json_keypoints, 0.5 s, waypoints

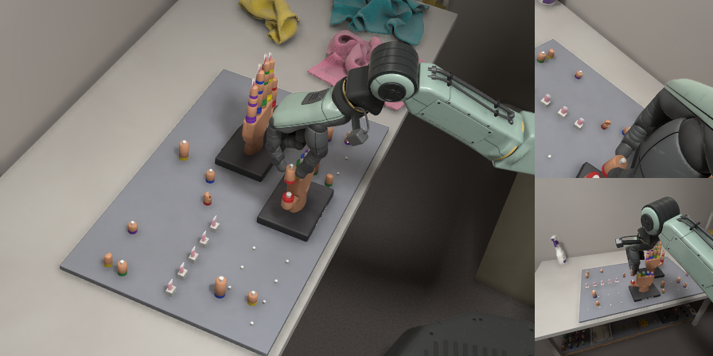R 535 38 165, -1 -1 -100, 96 -27 -1, 3, tips 19 42 148, 21 73 150, 8 54 76, -14 51 68. Base. Camera 524 1120 1154, 3 -73 -69, -98 -14 10
{"arm": {"points": [536.2, 39.2, 285.2, 523.8, 41.5, 165.3, 545.9, 35.4, 165.1], "thumb": [19.1, 41.6, 147.9], "index": [21.1, 73.2, 149.6], "middle": [8.3, 54.0, 75.7], "ring": [-13.6, 51.2, 67.6]}, "base": [0.0, 0.0, 0.000]}

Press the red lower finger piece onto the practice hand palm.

{"arm": {"points": [532.7, 38.6, 277.5, 524.3, 41.1, 157.4, 544.1, 35.6, 157.7], "thumb": [20.3, 54.1, 144.2], "index": [23.0, 60.5, 145.7], "middle": [8.3, 54.0, 75.6], "ring": [-13.5, 51.2, 67.6]}, "base": [-0.2, 0.0, 0.000]}
